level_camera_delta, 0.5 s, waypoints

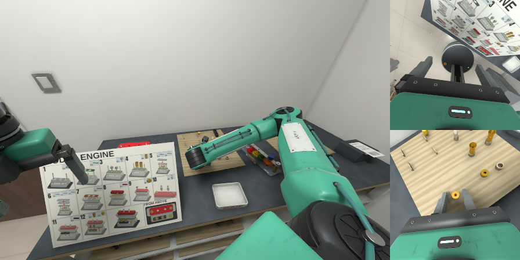R 41 521 505, 17 72 67, 97 0 -25, 37. L -294 241 147, 0 100 0, 85 0 53, 110. Base. Head -32 33. Camera 559, 0 55 84, 100 0 0

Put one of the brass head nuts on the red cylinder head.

R500484504458478507500 L500500500
